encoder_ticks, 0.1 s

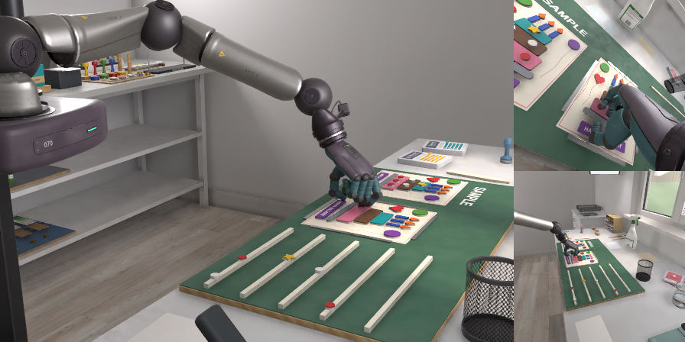R joints -73 86 -63 69 63 40 26, 566 382 770, -14 3 -99, 98 -17 -14, 15, tips 17 25 107, 18 67 106, 6 44 73, -9 40 65, -22 41 58. Torso joints 693. Camera 871 -883 1216, -36 89 -28, 93 37 -1
1219,3030,1329,2828,2761,2502,2345,15,17,25,107,18,67,106,6,44,73,-9,40,65,-22,41,58,693

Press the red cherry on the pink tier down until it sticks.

1222,3038,1336,2822,2763,2500,2348,17,17,26,107,18,69,108,7,44,74,-10,40,65,-21,39,60,692
